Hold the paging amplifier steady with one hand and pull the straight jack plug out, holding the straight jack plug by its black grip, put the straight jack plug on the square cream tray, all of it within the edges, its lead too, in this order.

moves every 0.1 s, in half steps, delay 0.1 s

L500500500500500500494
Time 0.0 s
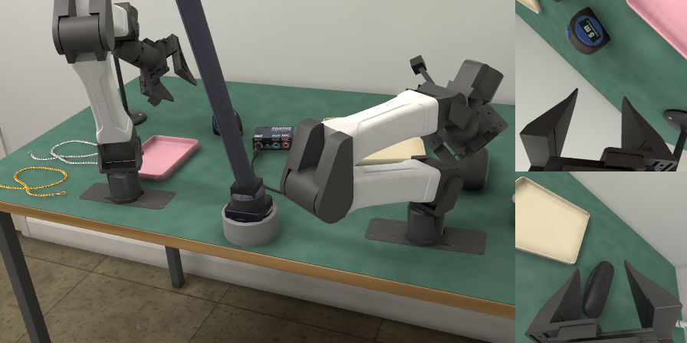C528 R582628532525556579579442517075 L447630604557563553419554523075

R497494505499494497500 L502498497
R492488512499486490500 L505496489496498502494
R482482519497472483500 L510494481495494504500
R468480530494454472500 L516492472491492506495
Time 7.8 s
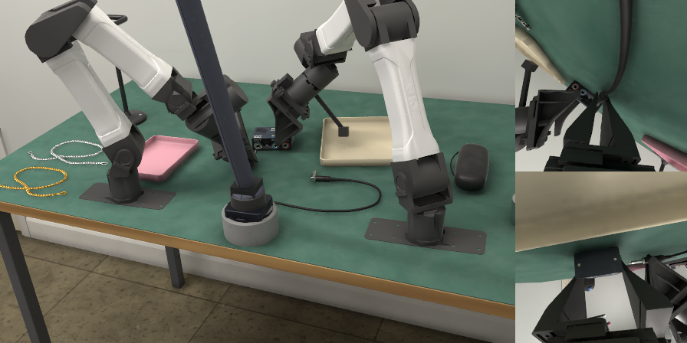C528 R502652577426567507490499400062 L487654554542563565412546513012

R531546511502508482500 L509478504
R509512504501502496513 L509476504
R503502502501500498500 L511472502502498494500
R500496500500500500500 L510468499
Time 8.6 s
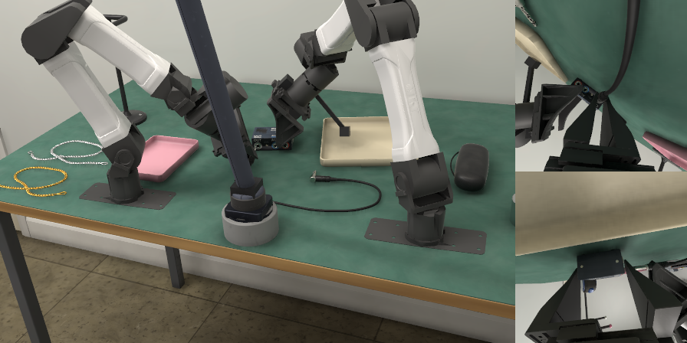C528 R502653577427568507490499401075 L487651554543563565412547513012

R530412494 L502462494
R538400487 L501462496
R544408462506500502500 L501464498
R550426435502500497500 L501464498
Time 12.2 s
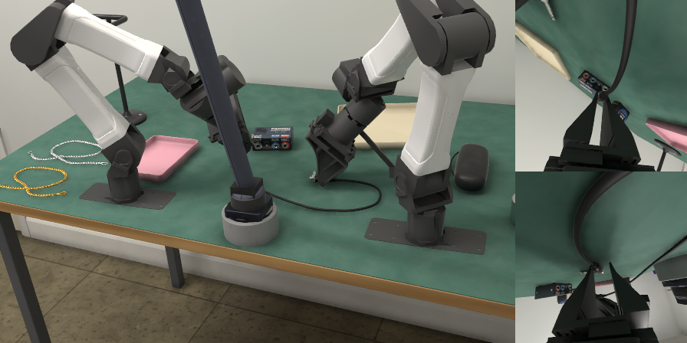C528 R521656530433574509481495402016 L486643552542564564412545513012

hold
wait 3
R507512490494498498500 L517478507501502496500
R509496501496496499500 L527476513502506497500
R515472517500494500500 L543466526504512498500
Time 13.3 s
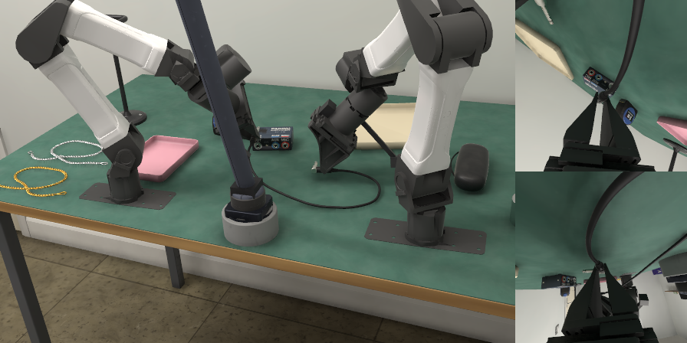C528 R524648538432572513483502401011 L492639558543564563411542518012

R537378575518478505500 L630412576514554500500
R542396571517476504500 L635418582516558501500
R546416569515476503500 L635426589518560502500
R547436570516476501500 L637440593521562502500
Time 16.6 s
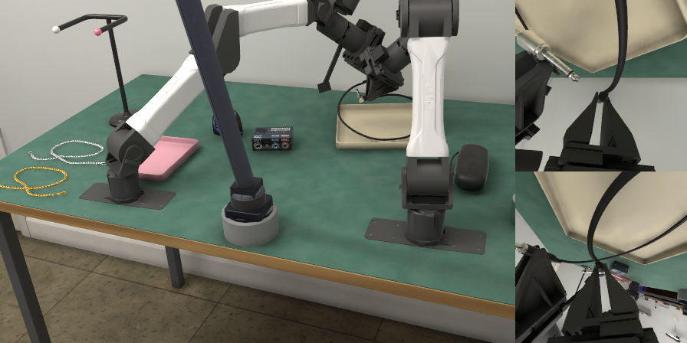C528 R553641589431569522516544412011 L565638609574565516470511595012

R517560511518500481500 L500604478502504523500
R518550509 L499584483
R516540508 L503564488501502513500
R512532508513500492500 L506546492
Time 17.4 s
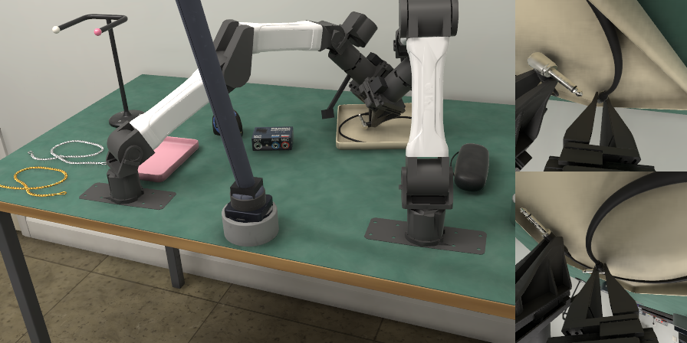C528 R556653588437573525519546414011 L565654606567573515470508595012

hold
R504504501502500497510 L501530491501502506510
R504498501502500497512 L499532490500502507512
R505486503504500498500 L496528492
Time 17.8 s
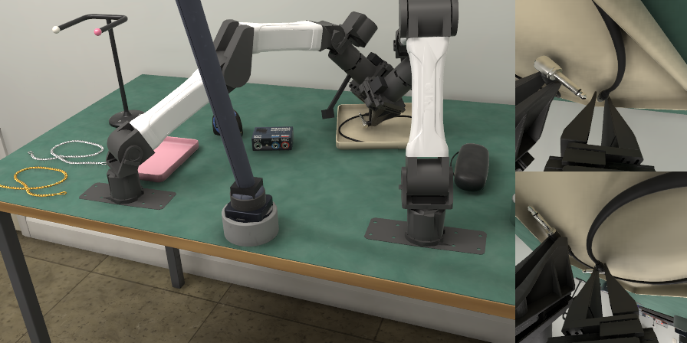C528 R556653589437573526519548414020 L565654606567573515471508595022

R507472504505500496504 L494522494500500507504
R508458503 L494508494
R508442498504500498506 L491492496498500506506
R509420494503500499500 L481466500
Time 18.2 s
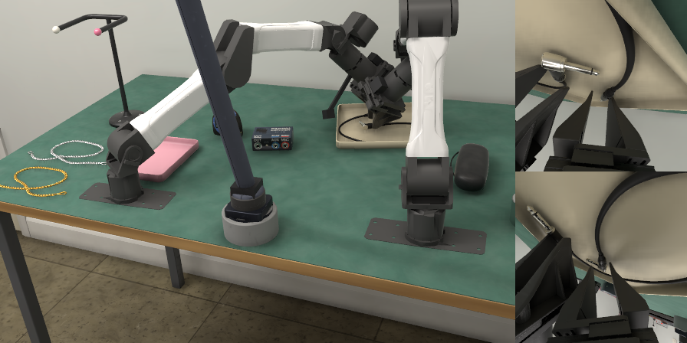C528 R556653589437573526519547414027 L565654605567573515471508595028

R512400486506504502507 L472442503499500502507
R515396462506510506500 L456424505499500497500
R519402431503516509507 L440404501501502491507
R520410398504524515500 L421376503505502482500
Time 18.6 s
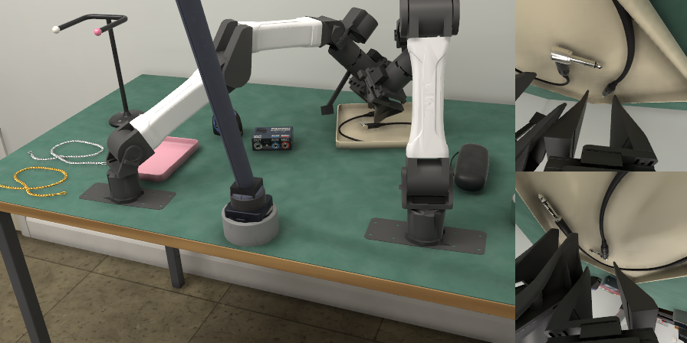C528 R557646588438573527519548414040 L564651606566574514470508595041

R522414380509528518507 L414364503509502472507
R517428355505532522500 L415360509514504464500
R516434350503532524500 L416370511515504462500
R513440360505530522500 L423386511514504464500
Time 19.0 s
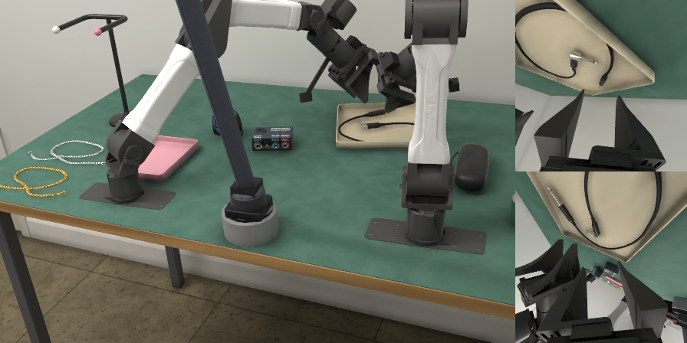C528 R561634574438569537508552415054 L550640604567573514469510595055

R509444370505526522500 L432406508514504468500
R504456392504520519500 L446426505510506473500
R499470415501514517500 L461444501509506479500
R493486442 L478456500
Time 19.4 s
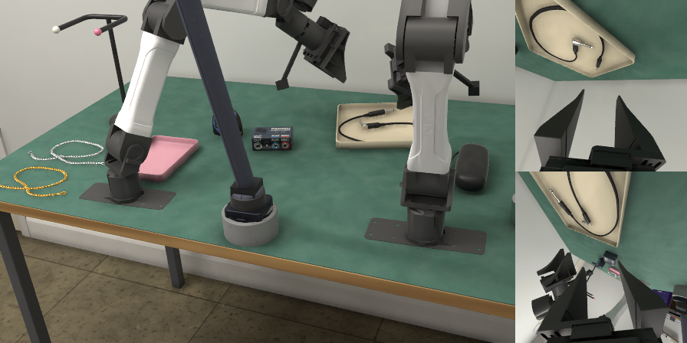C528 R565624556440563550491557418054 L538627605576563518469510595055

L490466501
hold
hold
hold
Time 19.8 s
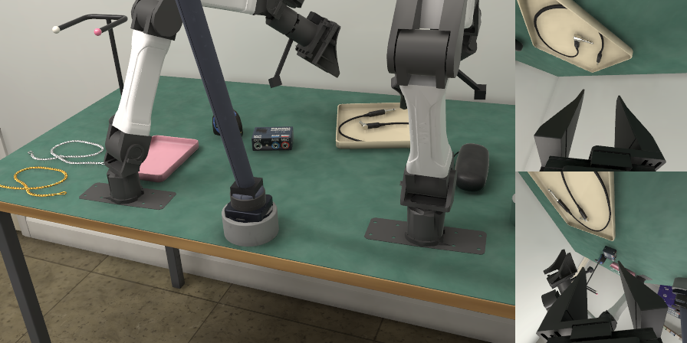C528 R565622552440561551488556418054 L536625605578560518471510595055

hold
R493504488
hold
hold
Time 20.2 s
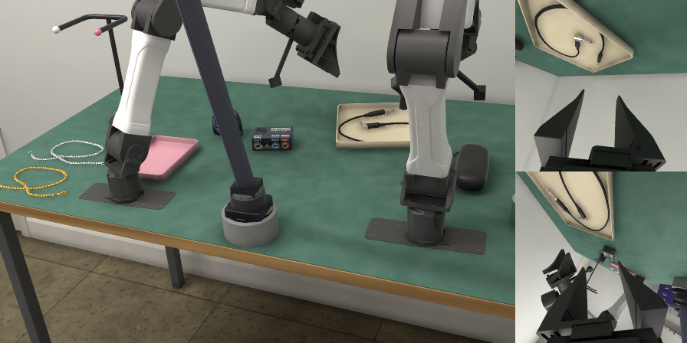C528 R565623552439561551488556418054 L536625605578560517471510595055

hold
hold
hold
hold
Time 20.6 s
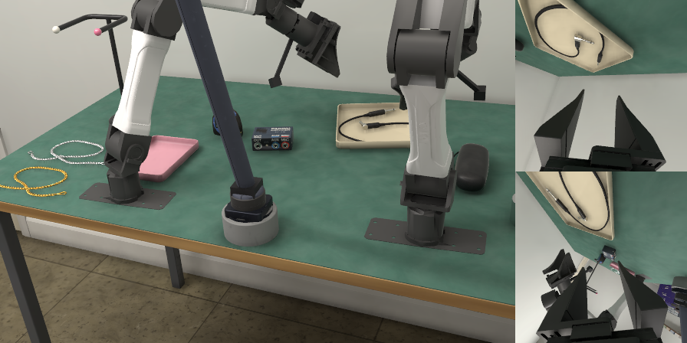C528 R565623552439561551488556418054 L536625605578560517471510595055

hold
hold
hold
hold
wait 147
done
